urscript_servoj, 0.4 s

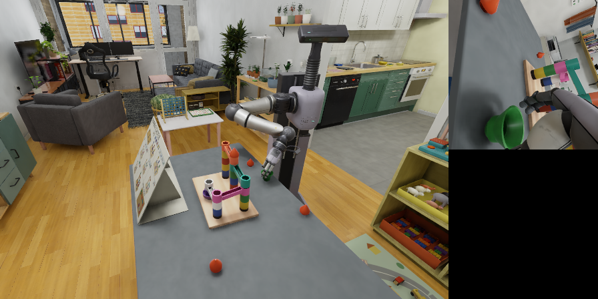R joints 83 79 82 137 -145 -100 86, 394 -298 49, -9 -32 -94, 83 -54 11, 68, tips 13 -1 104, 20 79 106, 5 80 105, -9 34 55. Torso joints 722. Base. Camera 1197 -569 636, -87 7 -49, 9 100 0
servoj([1.4408, 1.3793, 1.4385, 2.3886, -2.5273, -1.7424, 1.5070])
rq_move(39)
set_thumb([0.013, -0.001, 0.104])
set_index([0.020, 0.079, 0.106])
set_middle([0.005, 0.080, 0.105])
set_ring([-0.009, 0.034, 0.055])
set_torso([0.722])
set_base([0.000, 0.000, 0.0000])

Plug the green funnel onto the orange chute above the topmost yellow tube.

servoj([1.3246, 1.3578, 1.4605, 2.3595, -2.6018, -1.7109, 1.5454])
set_index([0.020, 0.079, 0.105])
set_ring([-0.009, 0.034, 0.056])
set_torso([0.723])
